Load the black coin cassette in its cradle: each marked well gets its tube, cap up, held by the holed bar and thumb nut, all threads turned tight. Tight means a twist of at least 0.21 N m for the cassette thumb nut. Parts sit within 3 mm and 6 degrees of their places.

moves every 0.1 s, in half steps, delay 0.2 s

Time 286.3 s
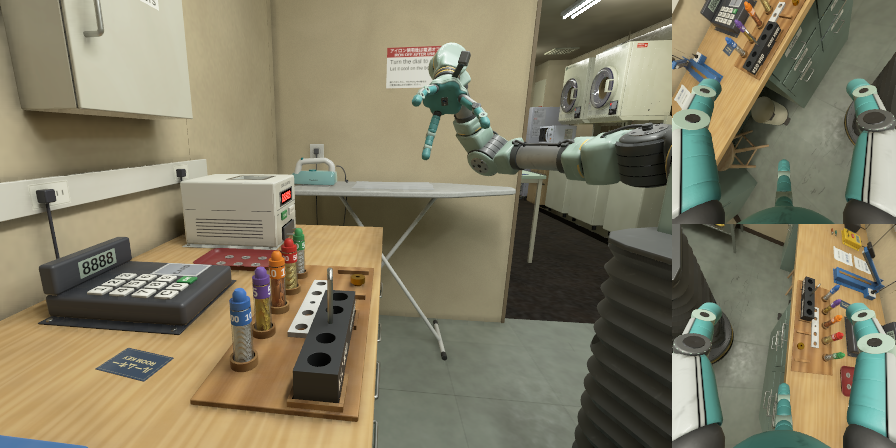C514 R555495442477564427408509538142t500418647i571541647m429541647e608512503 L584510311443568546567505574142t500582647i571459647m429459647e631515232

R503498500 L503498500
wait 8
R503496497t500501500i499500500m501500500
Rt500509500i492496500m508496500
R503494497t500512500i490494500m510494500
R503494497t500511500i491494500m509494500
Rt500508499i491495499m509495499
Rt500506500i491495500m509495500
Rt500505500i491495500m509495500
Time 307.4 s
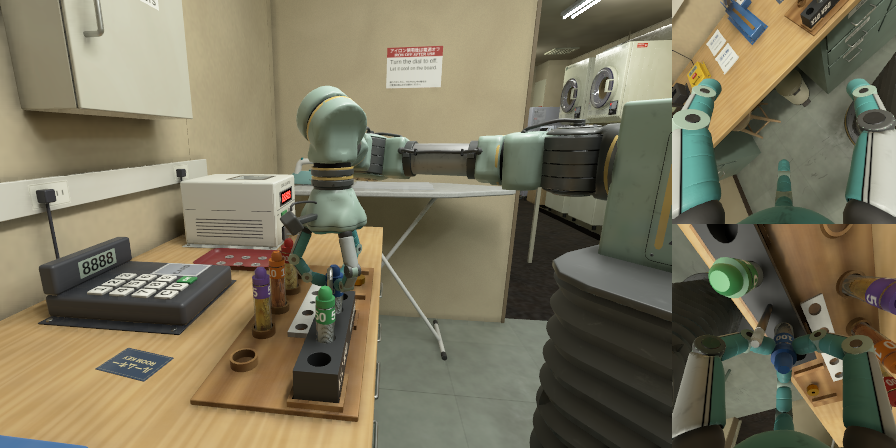C514 R499554376501600500458501591022t500481632i517509632m484509632e518510442 L565510268432568528542505591142t500582647i571459647m429459647e634515208

R500466503t500501499i500500499m501500499
R491440511t500497500i504502500m496502500
R478422523500504500500t500497501i504502501m496502501
R450428546500510503500t500496501
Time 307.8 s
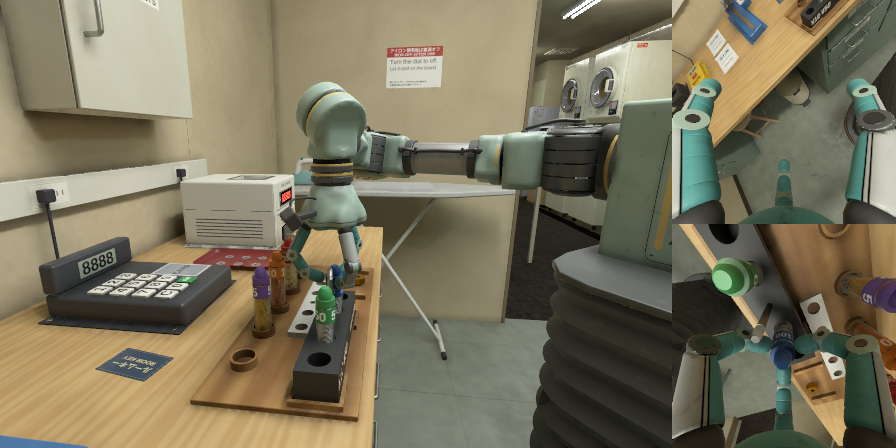C514 R499552376501600500458501591028t500477631i519511632m481511631e518509442 L565510268432568528542505591142t500582647i571459647m429459647e634515208

R425452569500516503500t500498501
R405476586500520503500
R400494592500522500500m499501500
R408508584501520501500
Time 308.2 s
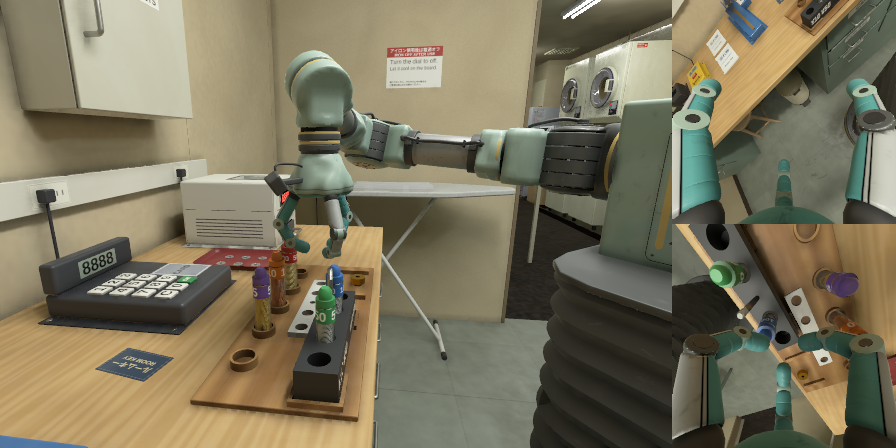C514 R493541382500600500461500592036t500474632i522513632m478512632e519502444 L566510268432568528542505591142t500582647i571459647m429459647e634515208

R426520570501516501500
R453524546
R476522524
R491514508
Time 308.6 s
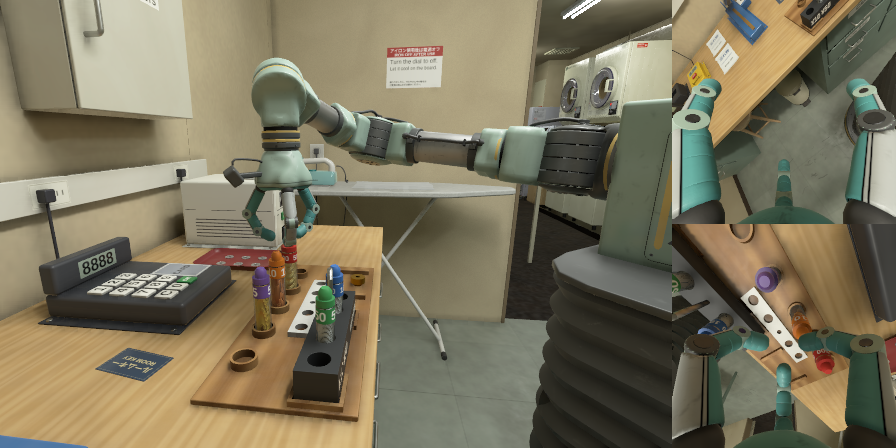C514 R478542395501600500472501596037t500474633i523513632m477513632e521501447 L565510268432568528542505591142t500582647i571459647m429459647e634515208

hold
hold
hold
hold
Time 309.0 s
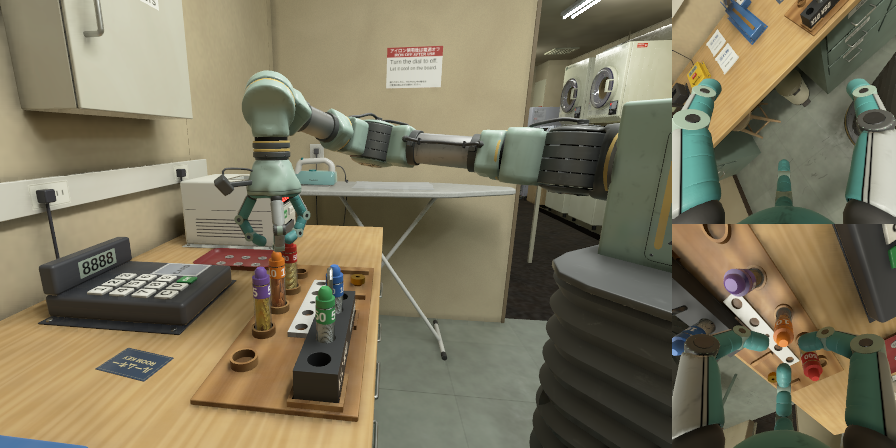C514 R474545398500600500474500596037t500474633i523513632m477513632e522503448 L565510268432568528542505591142t500582647i571459647m429459647e634515208

hold
hold
R504496499
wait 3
R501508499500502500500
R501522499
R501542499
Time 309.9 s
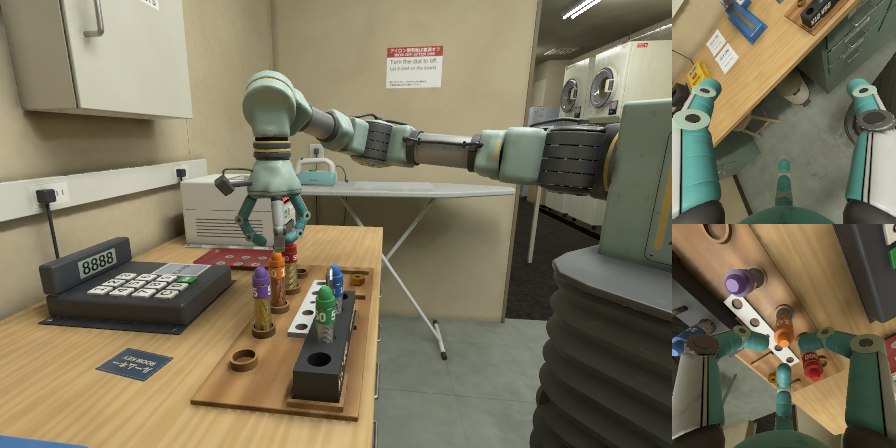C514 R474545398500600500474500596037t500474633i523513632m477513632e522503448 L565510268432568528542505591142t500582647i571459647m429459647e634515208

R501552501t500505500i496498500m503498500
R501548501m504498500
R503534500t500505500i496498500m504498500
R503516500t500503500i496498500m504498500
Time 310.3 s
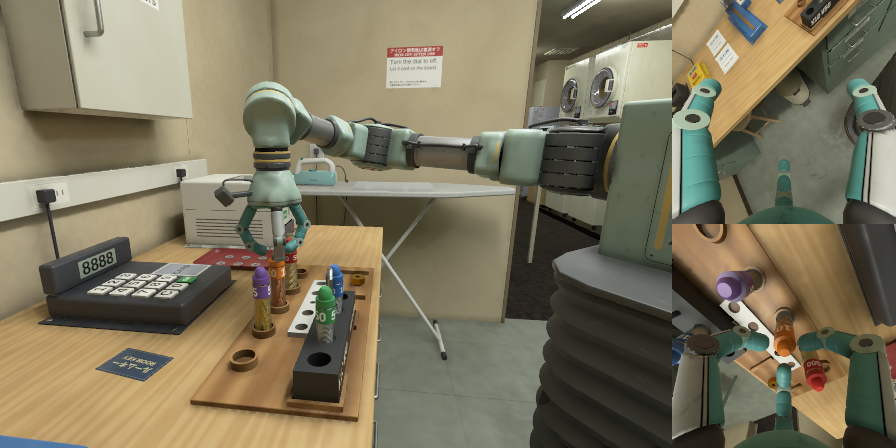C514 R474551398500600500474500597035t500475633i522513633m477513632e522505448 L565510268432568528542505591142t500582647i571459647m429459647e634515208

Rt500503500i496498500m504498500
R503500500t500503500i496498500m504498500
Rt500500499i498499499m502499499
Rt500504496i493496494m507496495
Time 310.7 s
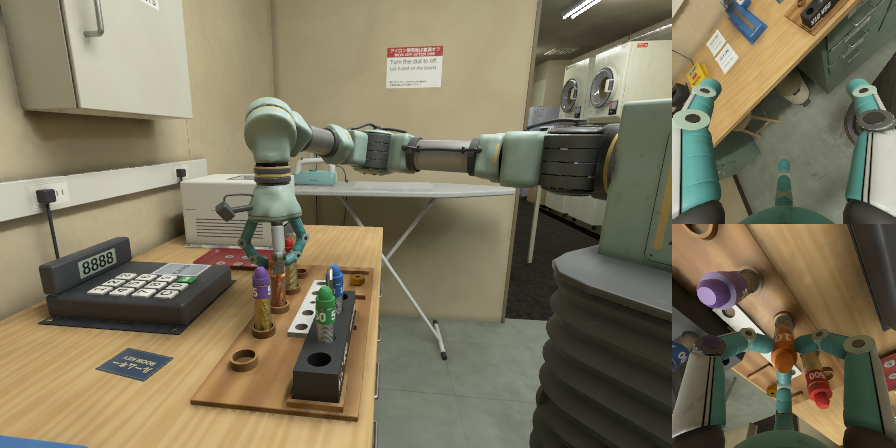C514 R474555398500600500474500597025t500480633i517510633m482510633e522507449 L565510268432568528542505591142t500582647i571459647m429459647e634515208

R501498501t500508494i488493491m511493491
R503486500i487493491m512493492
R503466500i488493493
R506436495
R513410488
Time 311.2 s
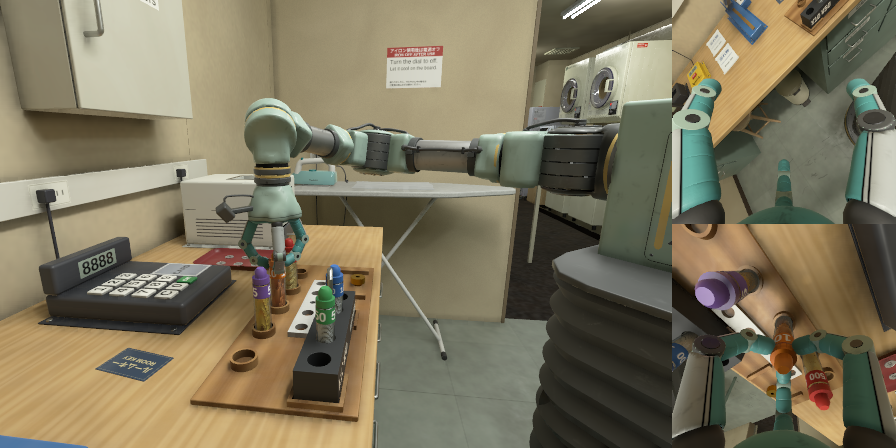C514 R474555398500600500474500597022t500481631i516509631m483509631e522507449 L565510268432568528542505591142t500582647i571459647m429459647e634515208

R534410463
R554426437
R560454405e470490452
R549476385
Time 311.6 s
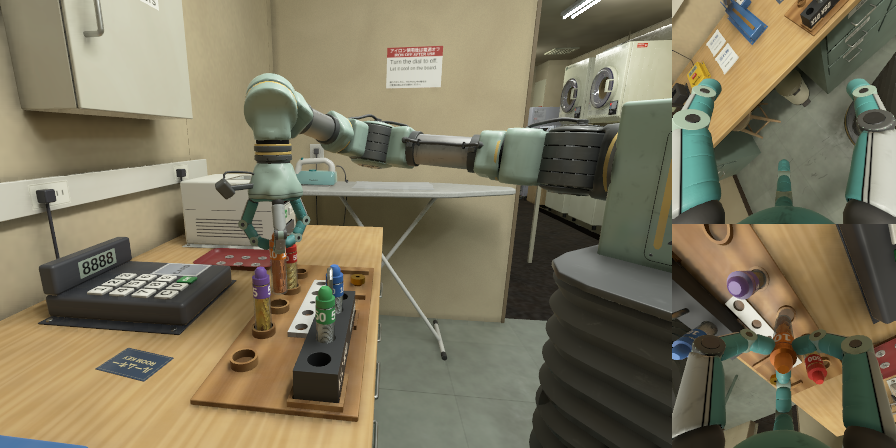C514 R475545397500600500474500597022t500480632i516509632m483509631e521502448 L565510268432568528542505591142t500582647i571459647m429459647e634515208

R531490371
R515496365
R505496363
R505496363
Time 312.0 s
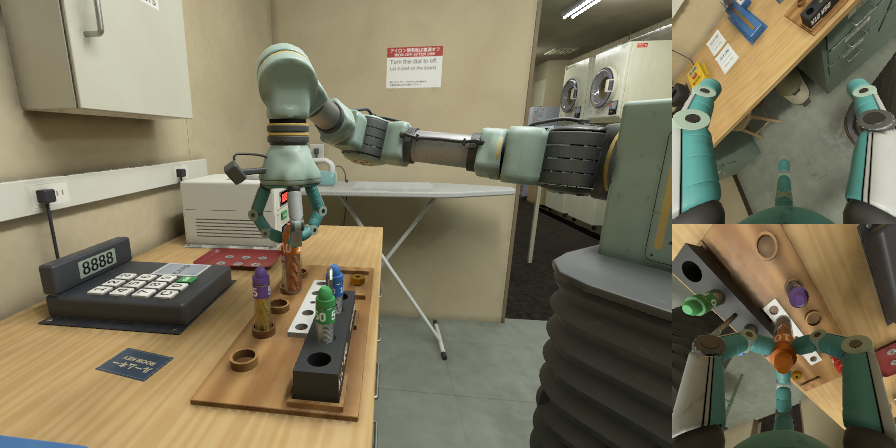C514 R483539380500600500474500597022t500480632i516509632m483509631e516501439 L566510268432568528542505591142t500582647i571459647m429459647e634515208

R522496369
R541496379
R561500404
R567506431
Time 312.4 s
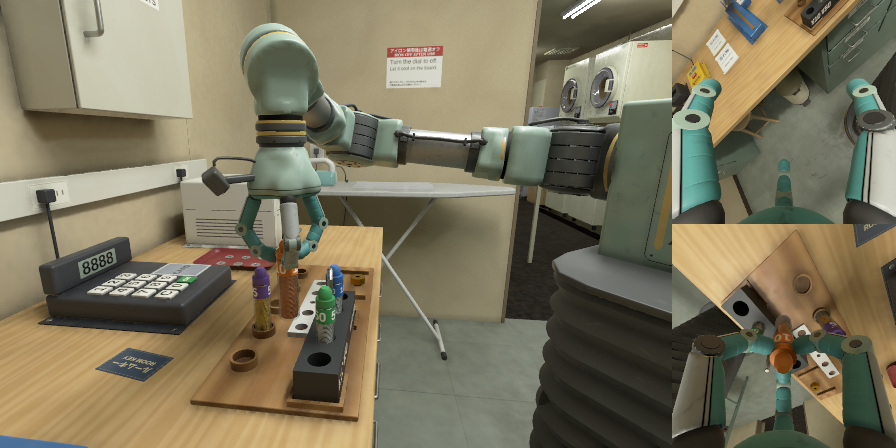C514 R484539359500600500474500597022t500480632i516509632m483509631e509500421 L565510268432568528542505591142t500582647i571459647m429459647e634515208

R554512461
R532514484
R513510496
hold
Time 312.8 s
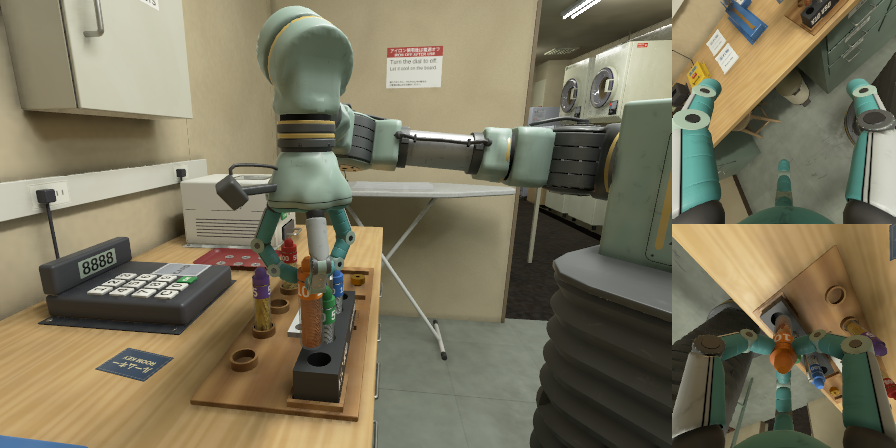C514 R493540345500600501474499597022t500480632i516509632m483509631e506502411 L566510268432568528542505591142t500582647i571459647m429459647e634515208

hold
hold
hold
Ri489492492
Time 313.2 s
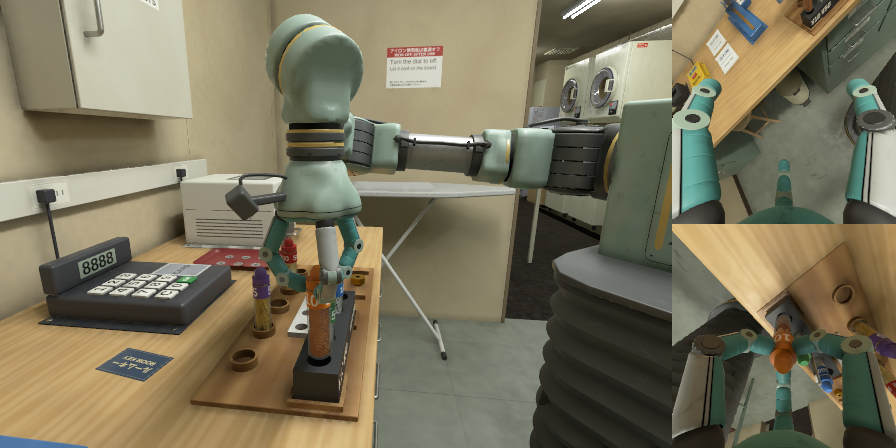C514 R495542344500600500474500597022t500480632i516509632m483509631e506503411 L565510268432568528542505591142t500582647i571459647m429459647e634515208

hold
R501498504
hold
hold
hold
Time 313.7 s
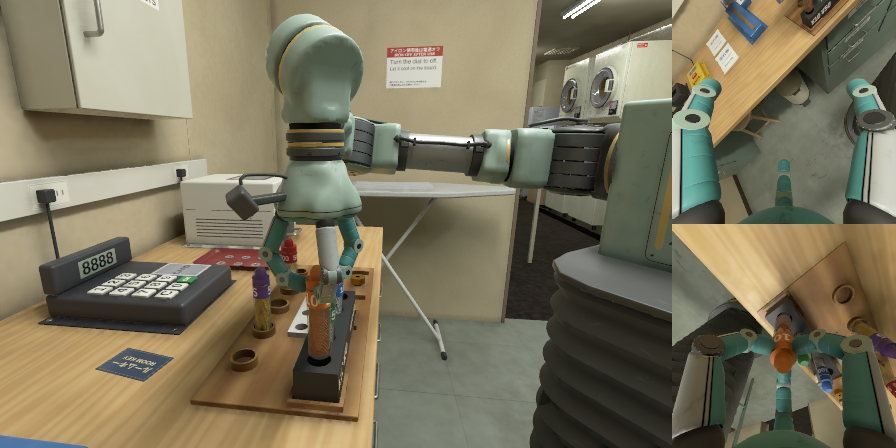C514 R495542344500600500474500597022t500480632i516508632m483509631e506503411 L566510268432568528542505591142t500582647i571459647m429459647e634515208

R501496501
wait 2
R501500501499500501500
R503504503497500503500
R503512503
R501518504
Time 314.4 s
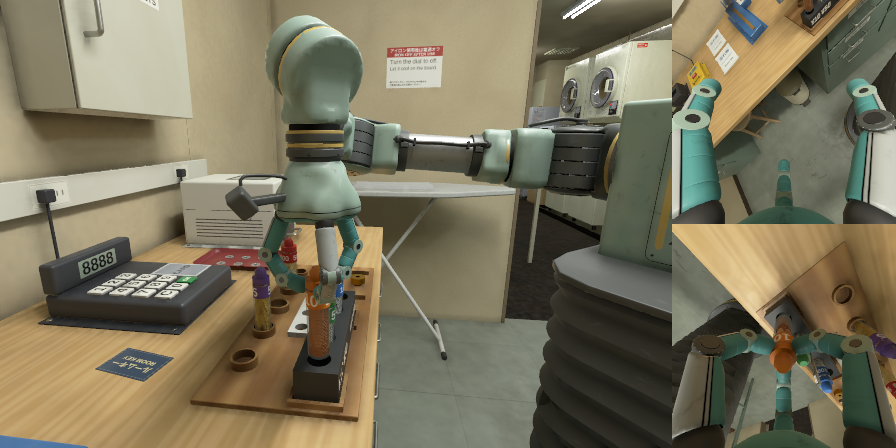C514 R494543345500600500474500597022t500480632i516508632m483509631e506503411 L566510268432568528542505591142t500582647i571459647m429459647e634515208

R500528503
R501534501
R501540501
R504540502
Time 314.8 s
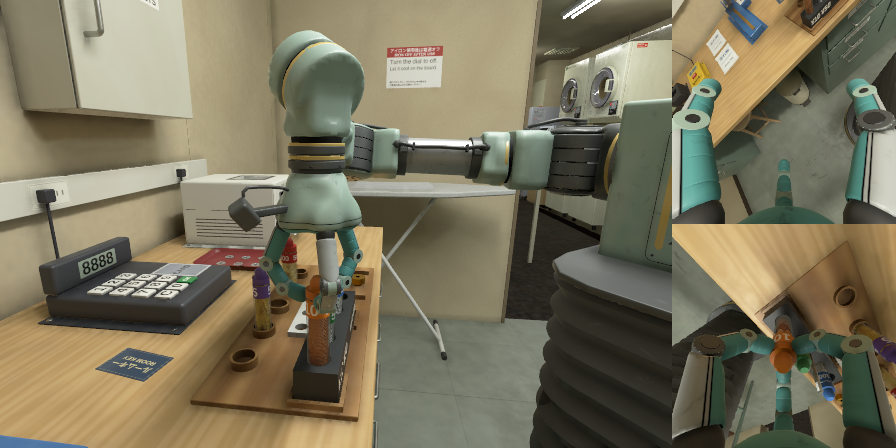C514 R494546345499600499474501597022t500480632i516508632m483509631e506506412 L566510268432568528542505591142t500582647i571459647m429459647e634515208

R501532501
R501522501
R501510501
hold
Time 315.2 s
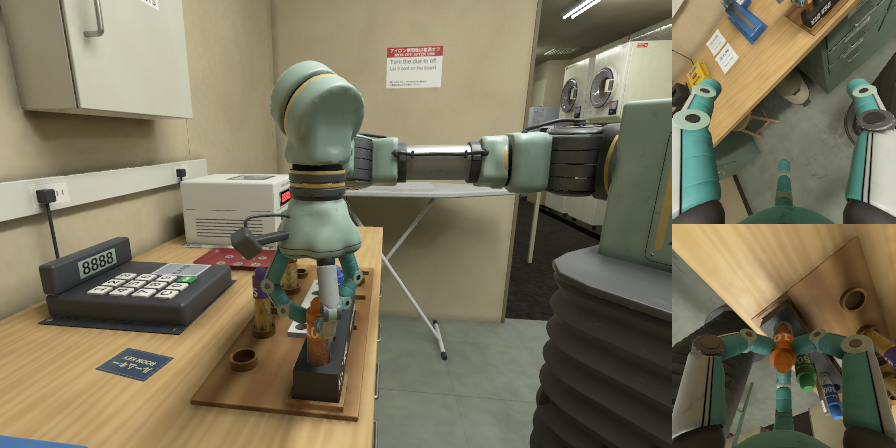C514 R494553345499600499474501597022t500480632i516508632m484509631e506510413 L565510268432568528542505591142t500582647i571459647m429459647e634515208

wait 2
Rt500504498i494496496m506497497
Rt500500501i499500500m501500500
R501496501t500498500i501501500m499501500
R501492501t500497500i502501500m498501500
R501482501t500496499i503502499m497502499
R503466503t500501499i499500499m500500499
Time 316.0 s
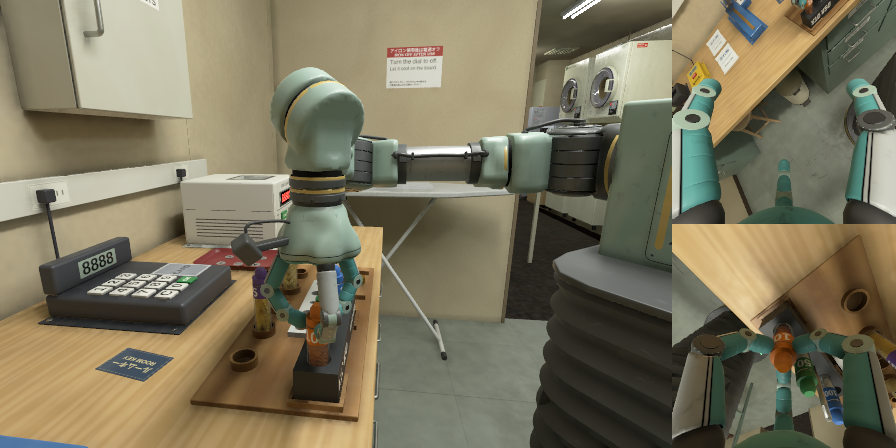C514 R494554345499600499474501597025t500479632i518509632m483510632e506511413 L566510268432568528542505591142t500582647i571459647m429459647e634515208

R499442514500498500500t500496500i505503500m495503500
R496424531500494500500i505503501
R486430564500482500500i505503501m496503501
R479450595500470500500t500498501
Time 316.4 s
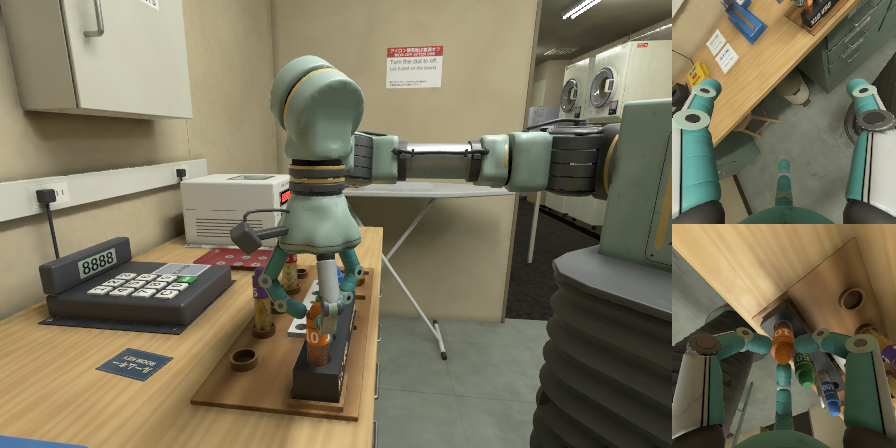C514 R494550345499600499474501597029t500477632i519510632m480511631e506508413 L565510268432568528542505591142t500582647i571459647m429459647e634515208

R473474622500462500500i501501500m499501501
R471490632501460499500
R470496636501458499500
R470498636501458499500
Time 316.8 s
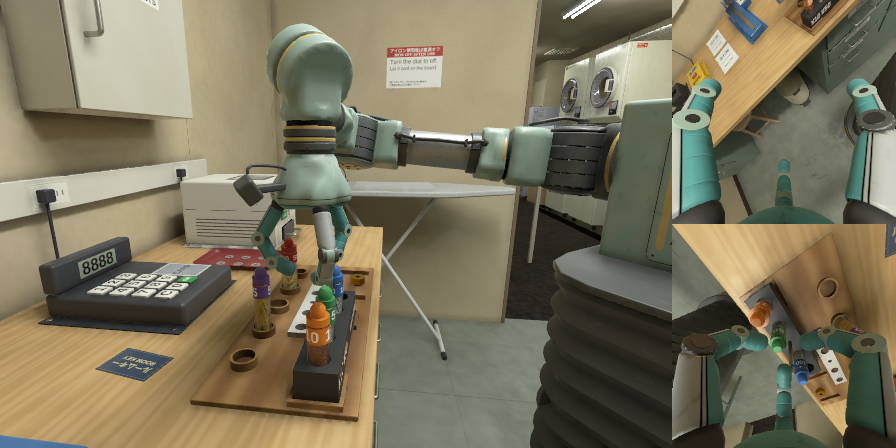C514 R491541357499600499462501593039t500472633i524513633m477514632e509501424 L566510268432568528542504591142t500582647i571459647m429459647e634515208

R470498636500458500500
R470496636500458500500
R470498636500458500500
R470498636501458501500
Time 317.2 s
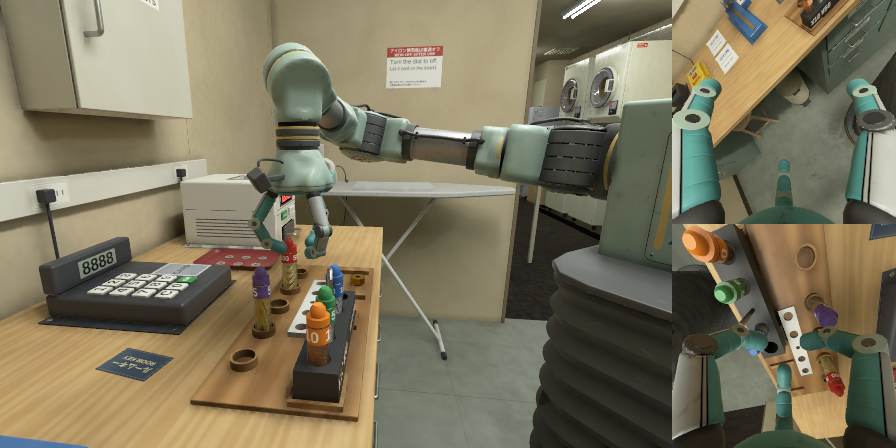C514 R486541379500600499442501582040t500472633i524513632m476514633e517499440 L565510268432568528542505591142t500582647i571459647m429459647e634515208

R470498636501458501500
R471500632501458501500
R475510615503464500500
R480520594501470499500
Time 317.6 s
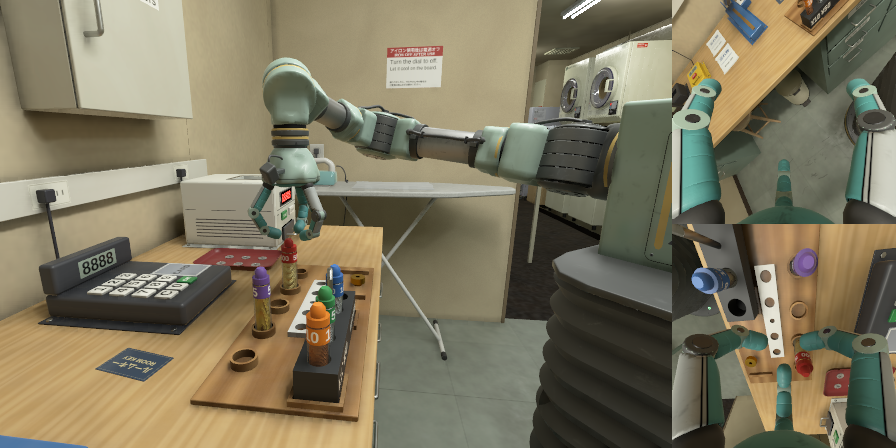C514 R481541400500600499425501566040t500472633i524514632m476514633e526499453 L565510268432568528542505591142t500582647i571459647m429459647e634515208

R487524560503480500500
R494522532
R499514511501496501500
hold
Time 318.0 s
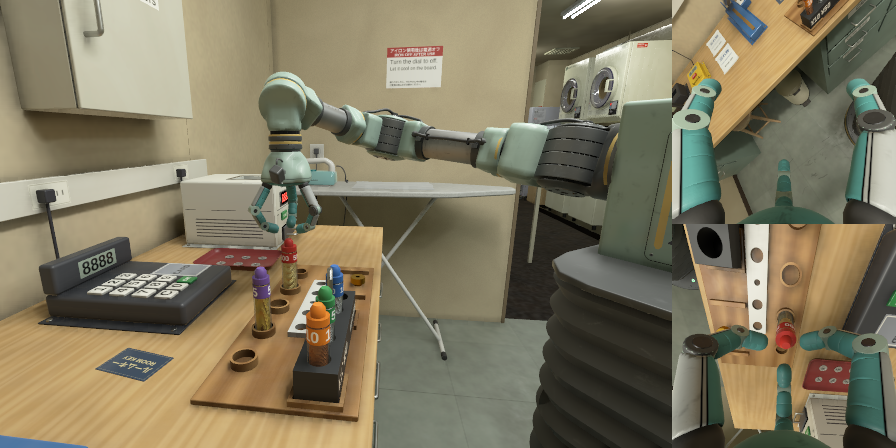C514 R477543417501600499415501552040t500472633i524514632m476514633e531500459 L565510269432568528542505591142t500582647i571459647m429459647e634515208

hold
hold
hold
hold
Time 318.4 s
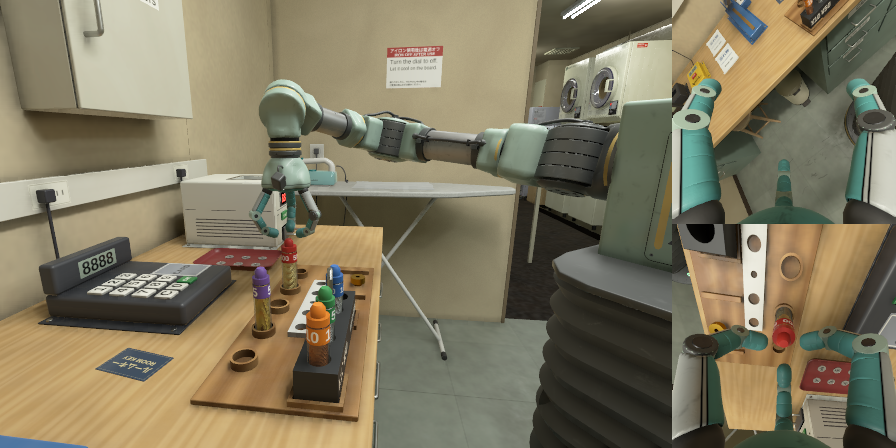C514 R477545418500600500414500551040t500472633i524514632m476514633e532501460 L565510268432568528542505591142t500582647i571459647m429459647e634515208

R501496499
R503496497
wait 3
R503508500
R503520500
R503540500
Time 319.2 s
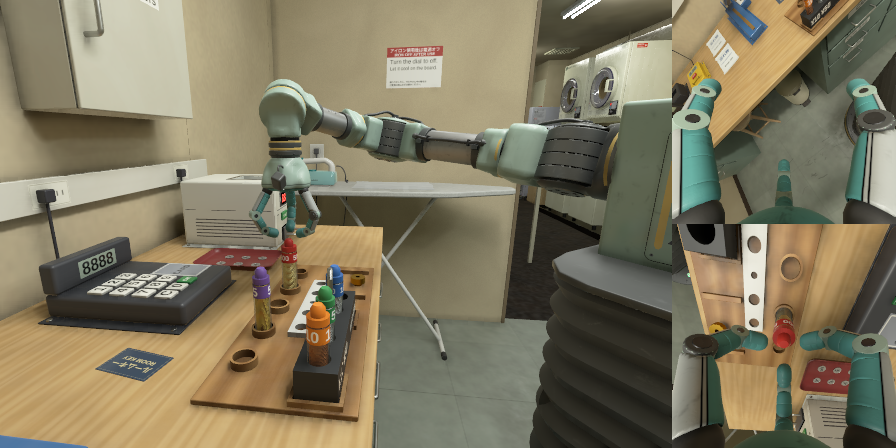C514 R477545418500600500414500551040t500472633i524514632m476514633e532501460 L565510268432568528542505591142t500582647i571459647m429459647e634515208

R503550500t500505500i496498500m503498500
R504546499t500506500m504497500
R503534500500498500500i496498500m504497500
Rt500503500i496498500m504497500
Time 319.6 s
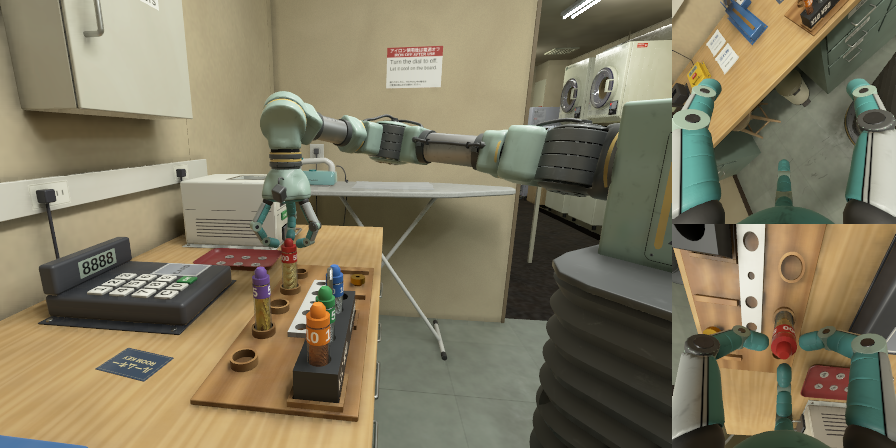C514 R477552418500600500414500551036t500475633i523513632m477513633e532503460 L565510268432568528542505591142t500582647i571459647m429459647e634515208

Rt500503500i496498500m504498500
Rt500498500i500501500m505498500
Rt500501498i496498497m505498497
Rt500505496i490494494m509495494
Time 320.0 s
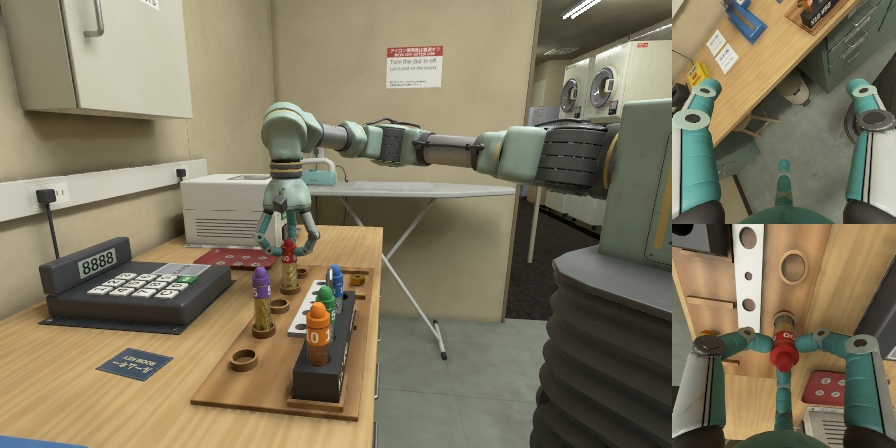C514 R477555418500600500413500550028t500478633i519511633m481511633e533504461 L565510268432568528542505591142t500582647i571459647m429459647e634515208

Rt500508495i488493493m511494492
R503486497t500505497i491495495m508496495
R503468497
R505438493
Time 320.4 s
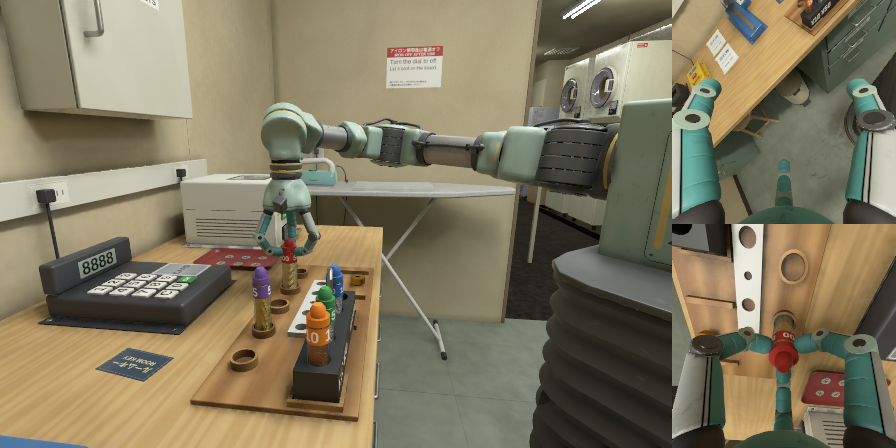C514 R477555418500600500413500550025t500479631i518510632m483509632e533504461 L565510268432568528542505591142t500582647i571459647m429459647e634515208

R509412483t500506497i490495494m509496494
R525408456t500507496i489495493m511495493
R540422425t500508495i487494492m512494492
R557450402
